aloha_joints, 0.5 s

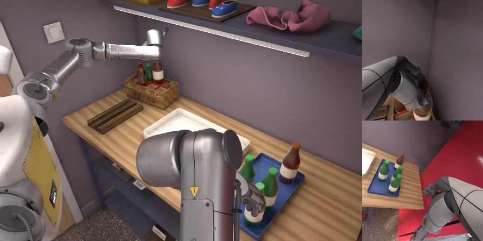R joints 55 78 -15 126 -101 100 -126, 482 -276 1216, 0 0 -100, 100 0 0, 104, tips 9 -10 133, 25 112 135, 7 113 135, -11 113 131. L joints 54 82 -61 76 43 -87 149, 638 793 1116, 46 36 -81, 58 -81 -3, 19, tips 15 -31 134, 26 -65 135, 6 -68 135, -11 -46 60. Torso joints 772. Base. Camera 302 -557 1694, 26 76 -60, 94 -34 -2
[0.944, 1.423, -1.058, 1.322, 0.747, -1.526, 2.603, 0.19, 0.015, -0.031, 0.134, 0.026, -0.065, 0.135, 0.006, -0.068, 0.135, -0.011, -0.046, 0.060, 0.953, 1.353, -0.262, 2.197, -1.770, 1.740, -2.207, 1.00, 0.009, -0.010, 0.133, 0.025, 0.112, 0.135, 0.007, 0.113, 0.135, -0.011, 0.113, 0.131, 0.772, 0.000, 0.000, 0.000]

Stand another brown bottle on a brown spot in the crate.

[0.865, 1.369, -1.079, 1.297, 0.708, -1.460, 2.684, 0.04, 0.014, -0.055, 0.126, 0.024, -0.056, 0.132, 0.005, -0.054, 0.128, -0.011, -0.046, 0.060, 0.946, 1.355, -0.261, 2.200, -1.772, 1.735, -2.206, 1.00, 0.009, -0.010, 0.133, 0.025, 0.112, 0.135, 0.007, 0.113, 0.135, -0.011, 0.113, 0.131, 0.774, 0.000, 0.000, 0.000]
